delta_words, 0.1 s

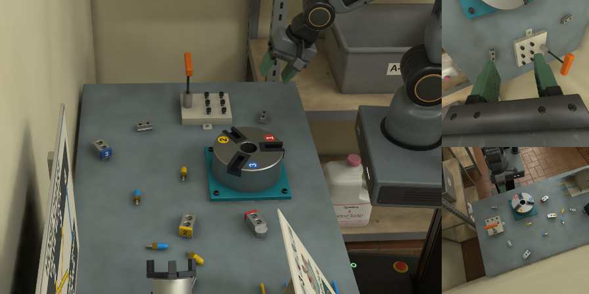R 172 943 1464, -43 90 2, -90 -42 -14, 50. Base. Camera 1162, 3 63 78, 100 -5 0

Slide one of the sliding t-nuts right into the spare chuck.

R right 0 tipaway 0 B502500499
